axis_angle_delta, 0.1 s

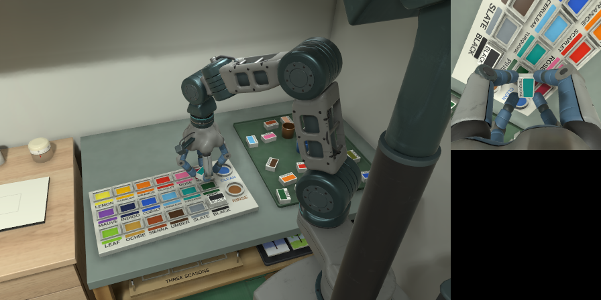R 518 161 71, 0 0 -100, 99 -17 0, 42, tips 0 -30 156, 31 0 157, 0 31 157, -31 0 157. Base. Camera -250 427 774, 72 -31 -62, -39 -92 0

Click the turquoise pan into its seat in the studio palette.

position: -0.7 3.0 0.0; rotation: 0.01 0.01 -1.00 18.5; gripper: 2.8; thumb: 0.0 1.0 -0.4; index: -1.7 0.0 -0.6; middle: 0.0 -1.6 -0.6; ring: 1.7 0.0 -0.7
base: 0.0 0.0 0.0
